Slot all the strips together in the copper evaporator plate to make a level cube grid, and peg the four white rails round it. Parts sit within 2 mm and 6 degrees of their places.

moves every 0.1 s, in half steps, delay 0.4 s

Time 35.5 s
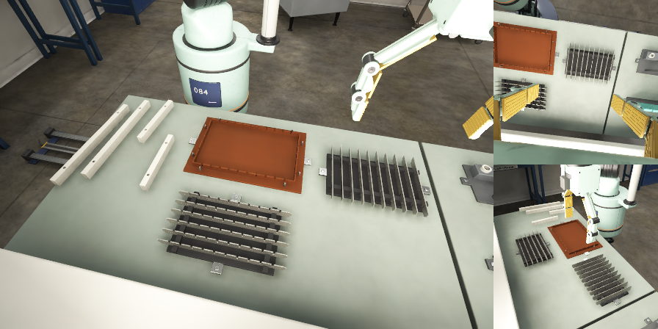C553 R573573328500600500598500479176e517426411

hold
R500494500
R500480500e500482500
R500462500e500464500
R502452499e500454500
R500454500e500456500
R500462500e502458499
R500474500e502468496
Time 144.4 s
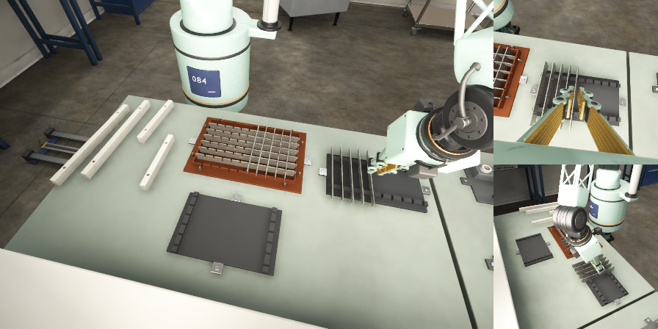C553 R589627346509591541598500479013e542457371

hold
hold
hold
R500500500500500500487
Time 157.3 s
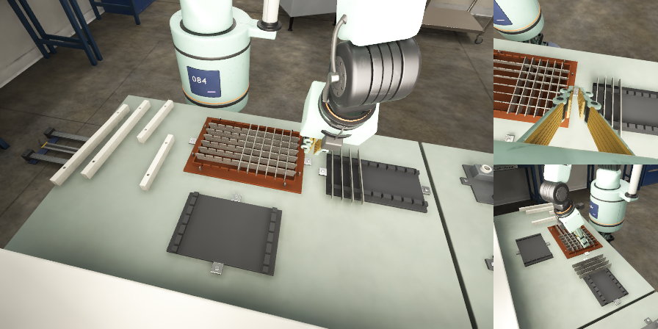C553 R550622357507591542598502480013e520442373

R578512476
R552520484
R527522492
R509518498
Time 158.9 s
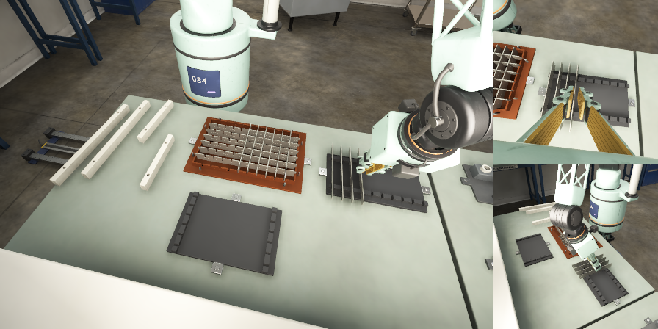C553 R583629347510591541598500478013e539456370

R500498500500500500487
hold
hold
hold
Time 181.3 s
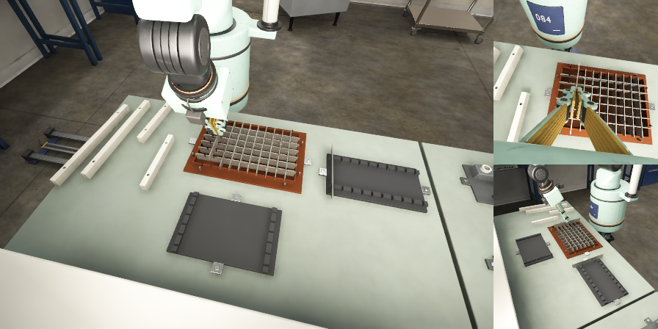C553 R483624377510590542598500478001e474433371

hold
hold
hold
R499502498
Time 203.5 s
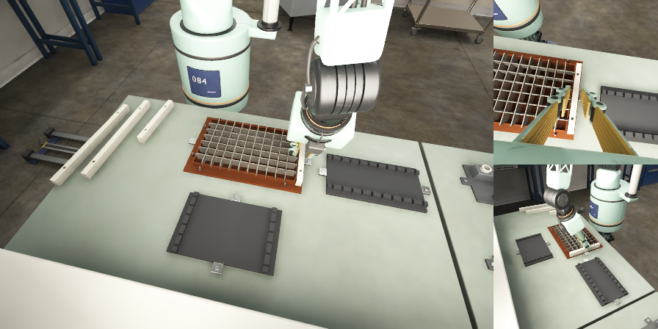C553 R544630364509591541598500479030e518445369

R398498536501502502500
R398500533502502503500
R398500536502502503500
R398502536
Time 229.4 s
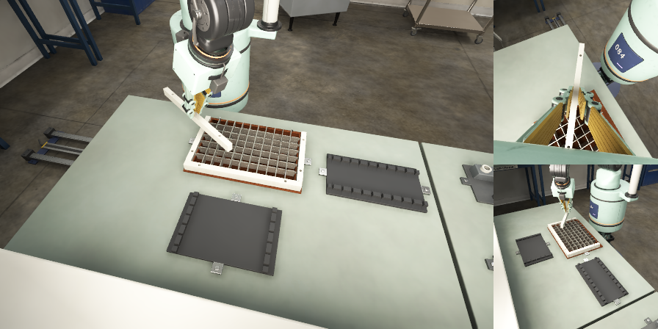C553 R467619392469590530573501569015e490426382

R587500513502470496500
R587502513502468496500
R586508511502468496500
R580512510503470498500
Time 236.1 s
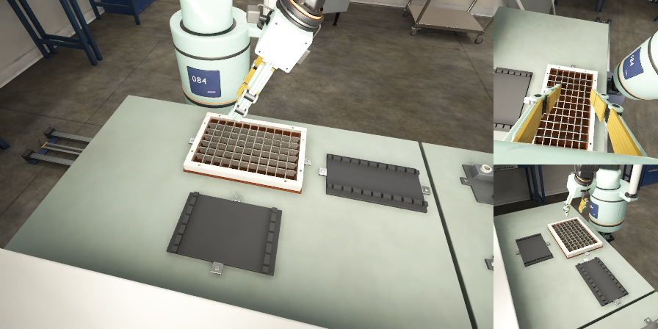C553 R499602380458590510521500598080e514415407

done
